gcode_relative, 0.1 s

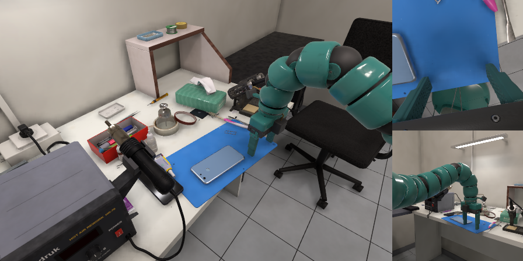R 526 228 26, 3 3 -100, 57 -82 -1, 80. Camera 75 454 472, 77 -6 -64, -9 -100 -2

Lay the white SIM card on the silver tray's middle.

G91 G1 X-1.2 Y-1.2 Z0.1 A0.0 B-0.3 C-0.1 S80.0
